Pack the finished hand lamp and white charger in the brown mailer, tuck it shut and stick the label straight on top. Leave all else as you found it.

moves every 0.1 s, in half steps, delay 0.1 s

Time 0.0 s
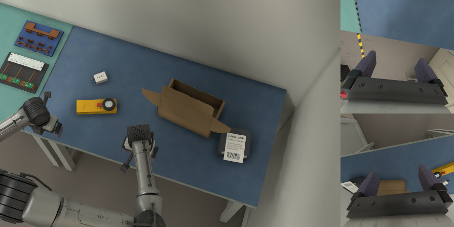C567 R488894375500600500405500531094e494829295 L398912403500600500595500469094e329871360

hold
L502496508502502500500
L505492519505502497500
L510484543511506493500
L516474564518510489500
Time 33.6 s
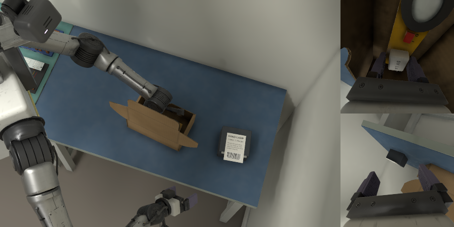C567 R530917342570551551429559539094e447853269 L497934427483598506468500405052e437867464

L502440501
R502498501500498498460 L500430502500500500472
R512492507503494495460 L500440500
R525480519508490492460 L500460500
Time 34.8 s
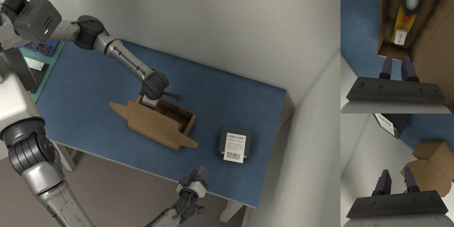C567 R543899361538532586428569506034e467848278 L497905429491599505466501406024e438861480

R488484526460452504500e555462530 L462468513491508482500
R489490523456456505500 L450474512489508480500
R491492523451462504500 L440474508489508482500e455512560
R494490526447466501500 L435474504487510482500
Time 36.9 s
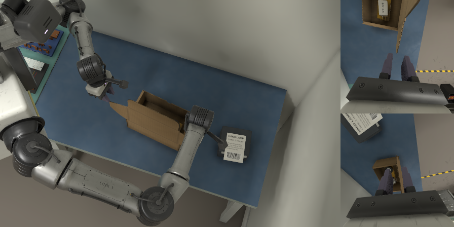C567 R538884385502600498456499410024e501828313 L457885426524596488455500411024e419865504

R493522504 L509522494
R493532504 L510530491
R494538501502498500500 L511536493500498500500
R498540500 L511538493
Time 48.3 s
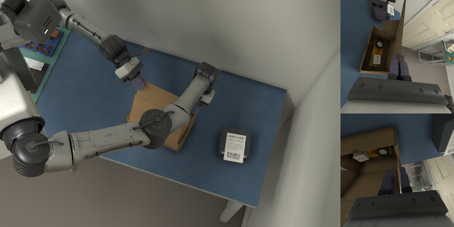C567 R538902420480590461589501455016e500836376 L490879433561551440460454420002e400874510

R542488444507538488500
R526494428511546487497
R503500419513548486500
R479506423516546488497
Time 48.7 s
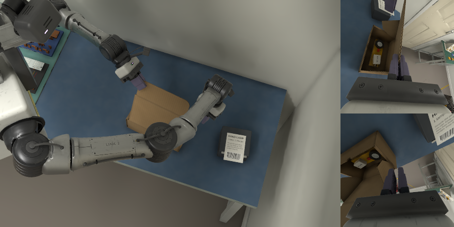C567 R547899407479594474571497430009e504833364 L490879433561551440460454420002e400874510

R456506437518546491500 L502502501
R437506452519546495497 L503502503
R417506471520546497500 L503504505498500500500
R402504485518544500500 L504506507497500503500
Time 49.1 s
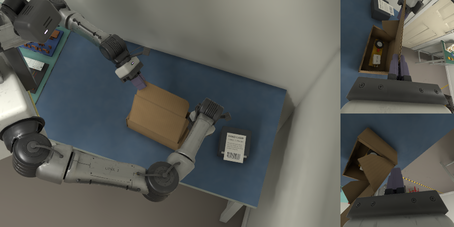C567 R538900395479597492547502412000e504834333 L491879433561551440460454421002e400874511

R392504498519540502500 L504506509495500503500
R390504506517538504500e475508432 L504506509495500503500
R391506517518538506500e477510448 L504508509497498503500
R393510524518538506500e478518460 L504508509497498503500
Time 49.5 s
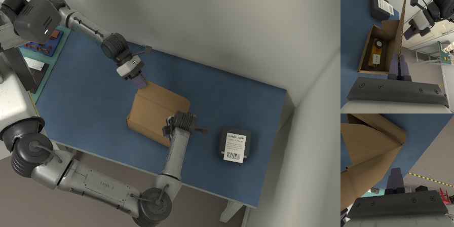C567 R513901394480597514514516402000e499836314 L491880435560550437461450423002e399873511

R401512533518538506500 L504508509495500503500
R415514539516534506500 L504508509494500501500
R436514542512528507500 L504508507496500501500
R461516541508520506500 L503506505496500501500
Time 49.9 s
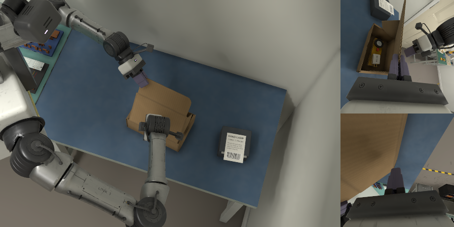C567 R493903402482594530487529405000e495841308 L492882436559548435462445425002e399873512

R489522540505510503500 L503504503
R510526539
R516522531
R511514520 L500502500
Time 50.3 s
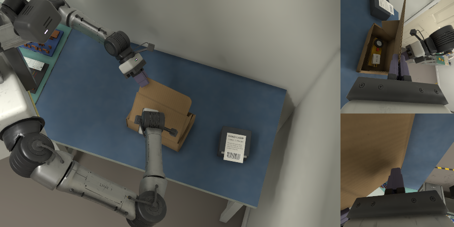C567 R492908410482592534480531407000e495847314 L493882437558548434463444426002e399873512

hold
R502502501
hold
hold
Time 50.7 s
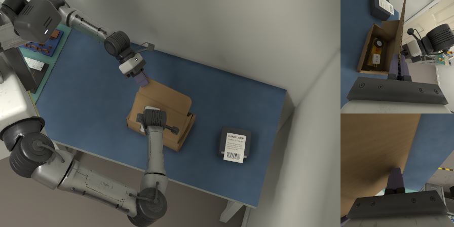C567 R493909412483592534480531407000e495848316 L493882437558548434462444426002e399873512

L500504502495498503500
L503506505485498508500
L504510509474500513500
L505512511465500517500
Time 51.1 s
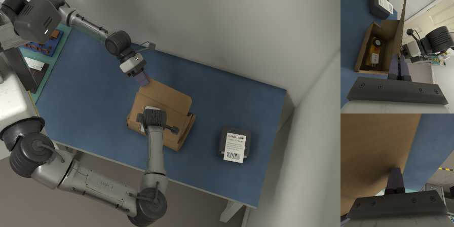C567 R493909412483592534481531407000e495848316 L493883438557545431465437430002e398873513

L505516511460498520500
L504518509458498521500
L504520509454500524500
L504522507452500524500
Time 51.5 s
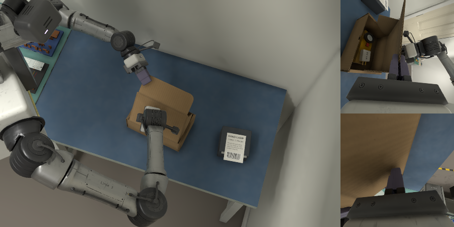C567 R493909412483592534481531407000e495848316 L494886440552533421474418449002e396876511

L503522505450500525500
L502524501451500526500
L502524500451500526500
L500524500452500524500
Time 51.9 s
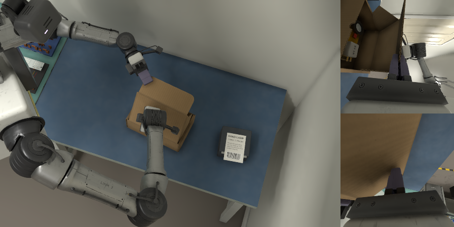C567 R493909412483592534481531407000e495848316 L495891442548509413493401486002e394884502

L500524498452500524500
L499524496450500525500
L498524492450500525500
L498522490454500524500
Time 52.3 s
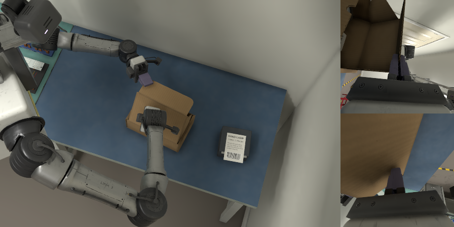C567 R493909412483592534481531407000e495848316 L495896442548485413511403522002e392890491

L498518492462500520500
L498514492471500515500
L499506496489500507500
L500498500506500499500
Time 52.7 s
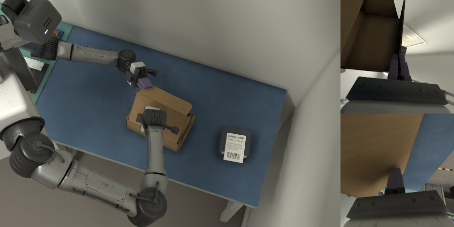C567 R493909412483592534481531407000e495848316 L494899441551470419523414546002e391894482

L503488503526500487500
L503482505540500480500e505478544
L504478507550500475500e505472554
R500500500 L503476505552500475500e505472554
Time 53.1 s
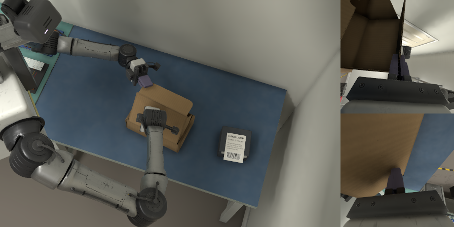C567 R493909412483592534480531407000e495848316 L495897441549481415515406530002e392892487

L503478503544500477500e505476546
L500482502535500481500
L500486500524500488500
L500492500515500492522
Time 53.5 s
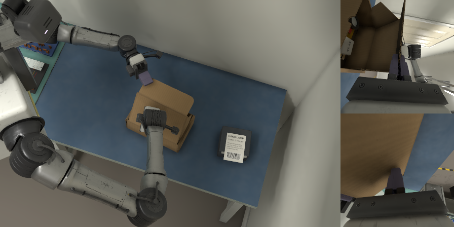C567 R493909412483592534480531407000e495848316 L495892442547503412497400495002e393887497

L500496500
L500498500502500500500
hold
hold
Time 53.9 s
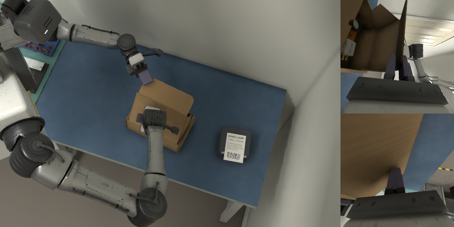C567 R493909412483592534481531407000e495848316 L495891442547506412495401490017e393885499

hold
hold
hold
L493500514
L485498530
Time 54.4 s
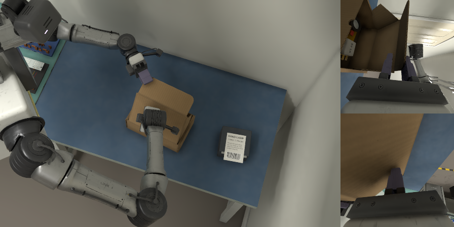C567 R493909412483592534480531407000e495848316 L495891442547506412495401490024e393885499

L476498545
L472496546500502498496
L477486530506506492500
L485472508513512485500
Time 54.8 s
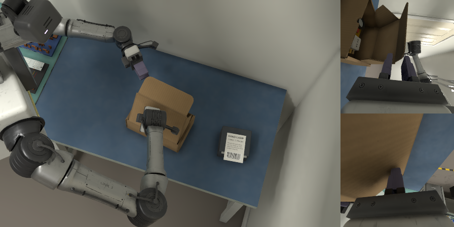C567 R493909412483592534480531407000e495848316 L490891451547506412494401490024e388885503

L493466496520520472500
L496464491526526463496
L502468491531528459500
L508476490533528459496e544470512
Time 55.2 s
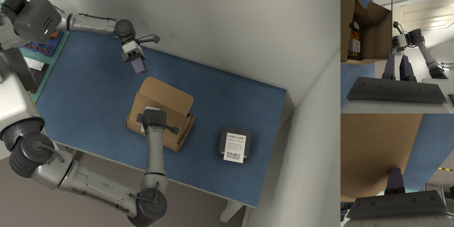C567 R493909412483592534480531407000e495848316 L488883450535512407470408476016e391881506

L516482490533528459500
L520486491533528459497
L522490490535528458500
L524488488537528458497
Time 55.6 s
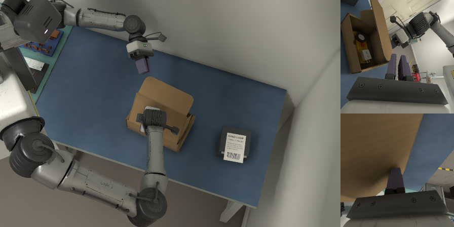C567 R493909412483592534480531407000e495848316 L492880448521527406438430466009e401875508

L524490488538528460500
L523492486536528460497
L525492484536528460500
L525492484538528462500
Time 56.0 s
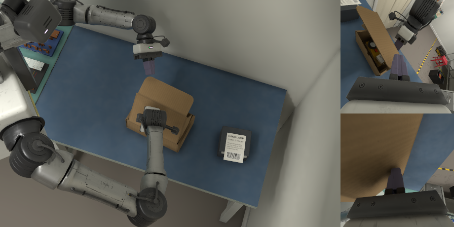C567 R493909412483592534481531407000e495848316 L497878445513547413413463467000e412869507

L526492481540528461500
L526492479538528462500
L526492479538528462500e542460494
L528498481538528464500
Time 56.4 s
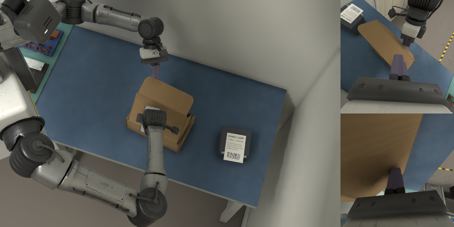C567 R493909412483592534481531407000e495848316 L503876441512567427402498482000e422862505

L531502482537528464500
L531508484535528467500
L528510489530524472500
L523512494525518477500
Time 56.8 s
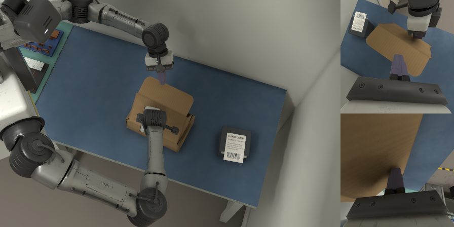C567 R493909412483592534481531407000e495848316 L509877437518581444403525506000e430854502

L517512496517512486500
L512510497508506492500
L506504501503502497500
hold
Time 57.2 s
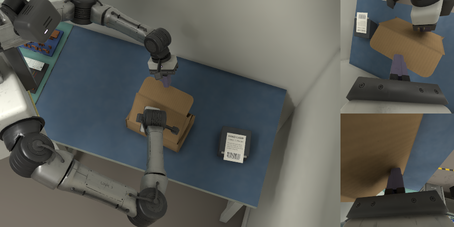C567 R493909412483592534481531407000e495848316 L513879436522584451407534517000e433852500

L500500500500500500500
hold
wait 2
L500514502
R498502500500502500500 L501528506
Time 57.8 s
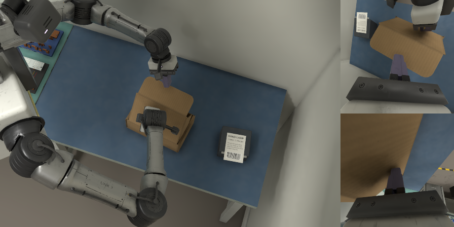C567 R493909412483592534480531407000e495848316 L513879436522585451407533517000e433852500

L504536507500502500500
R498504500 L504538509
L504538509
L504538509
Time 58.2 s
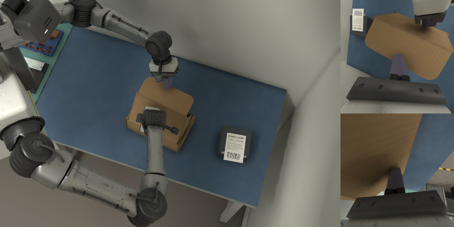C567 R493909412483592535480531407000e495848316 L514887438521584451407534518000e432855499

L501540506
L500540502
L498540499
R500502502 L497540495
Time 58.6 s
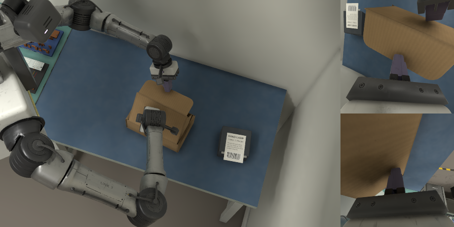C567 R492910412483592534480531407000e495848316 L514895439521584451407534518000e431858497

L494540493
R501502504 L494538491
R501502506498500500500 L493540489
R501504506 L493540487
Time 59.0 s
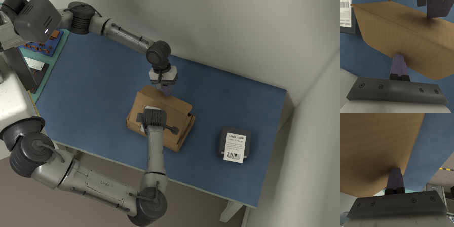C567 R493910412483592534480531407000e495848317 L513903437522584451408534517000e429862495

R501504504498500500500 L493536487
R503506503496500501500 L493532489
R503506505497500503500 L494530493
R504508507497500503500 L498528499
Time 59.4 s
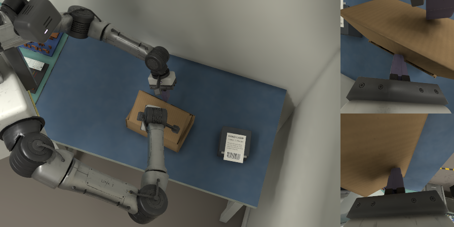C567 R493911414482593532479528406000e496849319 L512910435522584451408534517000e428865492

R502510508496500501500 L501528504
R502512508496500501500 L501526506
R502514508495500503500 L502520508504500499500
R502518510495500503500 L503512512507500496500
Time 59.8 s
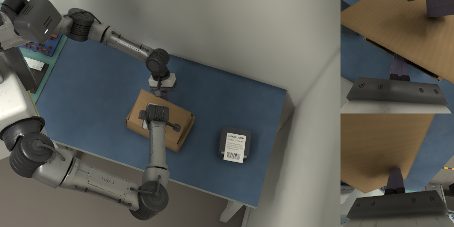C567 R494913415481594530479526406000e496850322 L513916437522585451408534517000e428866491

R502522510495500503500 L504500517
R502522508495500503500 L502486524
R501522506495500503500 L501478529
R501518504495500503500 L495478530e496486528
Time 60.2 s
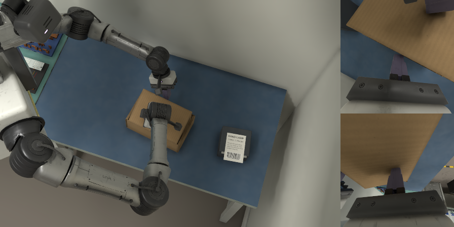C567 R495916417479594526478521405000e497851326 L514915441523586454408535518000e428866492

R499514502 L493480529
R499512502498500500500 L490480527
R499512502498500500500 L488482526
R499512502497500503500 L488482526
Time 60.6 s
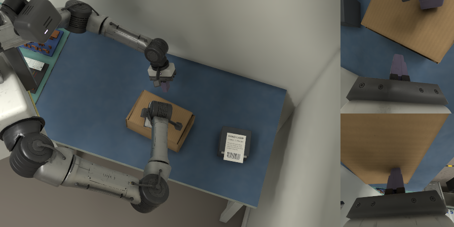C567 R495918417478595524478519404000e497852328 L512911447523586454408535518000e426863498

R498512500 L490486519
R498512500 L493492512
R498516500498500500500e502500508
R498516500
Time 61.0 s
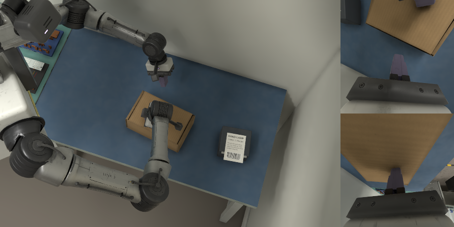C567 R496919417477595522478517404000e497853329 L510908451523586454408535518000e424862502

R498512500
hold
hold
R498492500 L491492504
R498474500500500502532 L482484509
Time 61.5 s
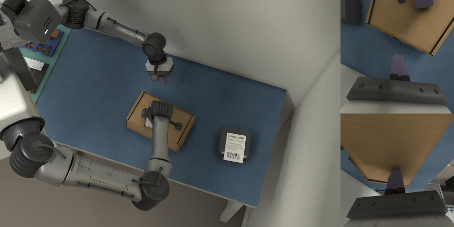C567 R496920417477595521478516404000e497852330 L510909450523586454408535518000e424862502

R500456500504500501500 L476484510502500500500
R507450496508500498500 L476488504504502499500
R528460487517500496500 L479496489506504499500
R550476477530500495500 L480504478510504498500
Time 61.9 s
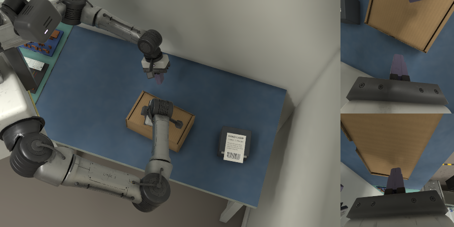C567 R496912417477594524478519404003e498849327 L506905452523586455408535519000e420862506

R571494464535500493500 L481506474512504497500
R588506456535502493500 L484504477510504498500
R596514454531504492500 L486504483508504498500
R596516454529506491500 L488502486507502496500
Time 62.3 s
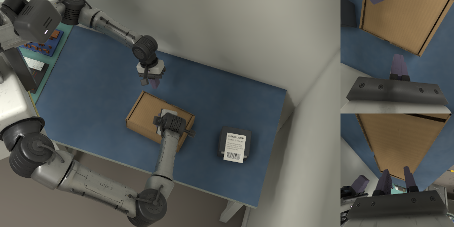C567 R510910410481587546479542412032e495848314 L502906447524589461410535525000e420862506

R597516449529508491500 L488502486507502496500
R596514446526510489500 L486504485507502496500
R595510442526514487500 L486502485508502498500
R595504442525514486500 L486500487508502498500
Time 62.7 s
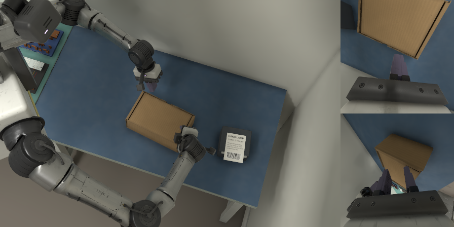C567 R531913399490577564478561424032e490851308 L499907444526590465411536528000e419863506

R592500440522516482500 L486500487507504496500
R592494438522518480500 L486502487507504496500
R589492435521518478500 L485500487507502496500
R589490433519520477500 L484500485507502496500
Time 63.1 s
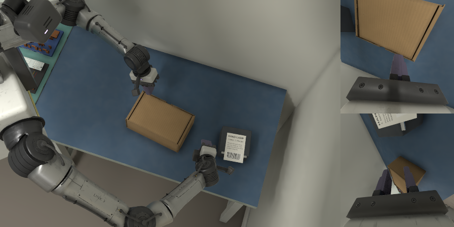C567 R549913388504566575477574436032e486855305 L496907442527591469413536532000e419863506

R587494435518522473500 L482500484509504496500
R580500441520522470500 L479498482511504495500
R563512454518520473500 L479496482511504495500
R542520469515518476500 L480496484509504496500
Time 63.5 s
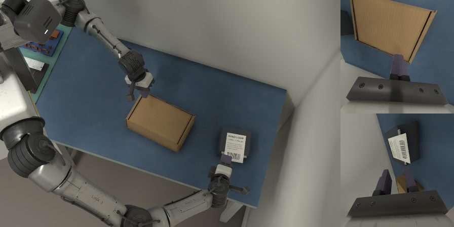C567 R570912372530549582485587454032e484861308 L492907438530592476415537537000e419864506

R523520486508512484500 L483498490507504496500
R510518498503508489500 L488498493
R504508501502504493500 L495500495502500500500
hold
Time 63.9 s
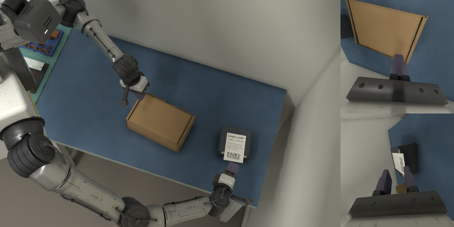C567 R576916367544538582493592461032e482867314 L488906435532593480417537541000e419864505

hold
hold
hold
R500490502
